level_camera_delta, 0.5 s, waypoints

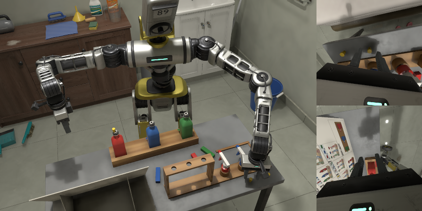R -434 820 805, 0 100 -1, -39 1 92, 34. L 341 1063 694, 0 100 0, -99 0 12, 40. Base. Camera 1101, -4 67 74, 100 6 0

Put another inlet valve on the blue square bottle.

R500500500499500500500 L499513500 B500500500
